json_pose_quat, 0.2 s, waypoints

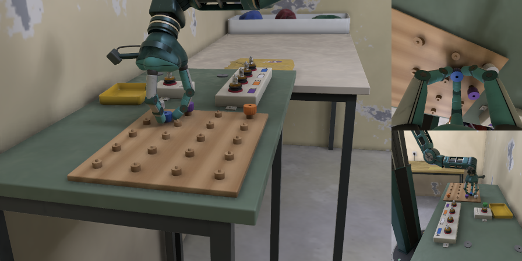R 459 139 30, 0 0 -100, 18 -98 0, 22, tips 0 -19 152, 17 10 152, -17 10 152. Base. Camera -68 785 292, 54 -77 -34, -83 -56 -4
{"arm": {"position": [0.459, 0.139, 0.030], "rotation": [0.000, 0.996, 0.088, 0.001], "gripper": 0.022, "thumb": [0.000, -0.019, 0.152], "index": [0.017, 0.010, 0.152], "middle": [-0.017, 0.010, 0.152]}, "base": [0.000, 0.000, 0.000]}

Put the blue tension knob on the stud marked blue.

{"arm": {"position": [0.459, 0.132, 0.048], "rotation": [0.000, 0.997, 0.075, 0.001], "gripper": 0.007, "thumb": [0.000, -0.014, 0.151], "index": [0.010, 0.006, 0.149], "middle": [-0.010, 0.006, 0.149]}}
